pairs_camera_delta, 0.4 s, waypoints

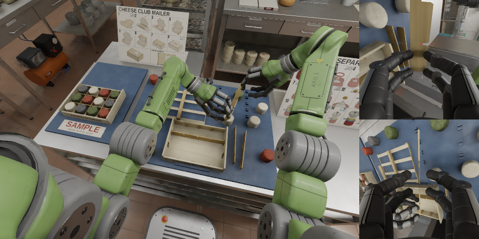R 275 -125 658, -44 30 85, 77 60 19, 24, tips 18 -20 147, 18 20 146, -18 20 146, -18 -20 146. L 180 -24 643, 77 61 18, 45 -32 -83, 16, tips 18 14 146, 18 -18 147, -18 -19 147, -18 16 147. Base. Head 12 56. Camera 686, 0 -56 -83

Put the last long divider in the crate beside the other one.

R: position x=-19 y=+14 z=+39 rotation rx=-0.5 ry=-0.2 rz=+0.7 grip=-1 thumb thumb_x=+0 thumb_y=+1 thumb_z=+0 index index_x=+0 index_y=-1 index_z=+0 middle middle_x=+0 middle_y=-1 middle_z=+0 ring ring_x=+0 ring_y=+1 ring_z=+0 | L: position x=+0 y=-1 z=+1 grip=-15 thumb thumb_x=+0 thumb_y=-7 thumb_z=-2 index index_x=+0 index_y=+16 index_z=-6 middle middle_x=+0 middle_y=+15 middle_z=-6 ring ring_x=+0 ring_y=-16 ring_z=-7 | base forward=+0 left=+0 turn_left=+0.0 | head pan=+0.1 tilt=+0.0
